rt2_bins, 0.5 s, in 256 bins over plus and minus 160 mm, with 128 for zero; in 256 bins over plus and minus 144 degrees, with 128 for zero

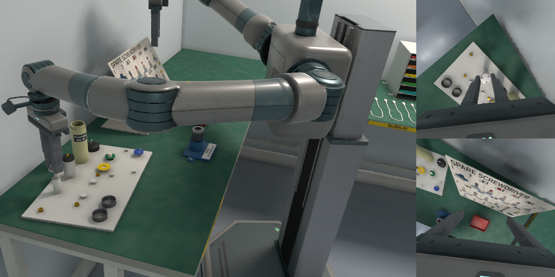R 507 -362 326, 0 0 -100, 0 -100 0, 128. L 754 192 103, 0 0 -100, 69 -72 0, 32. Camera 440 1066 701, -10 -87 -49, -99 7 8

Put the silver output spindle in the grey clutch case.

0 128 128 128 128 128 128 0 117 121 175 128 128 128 202
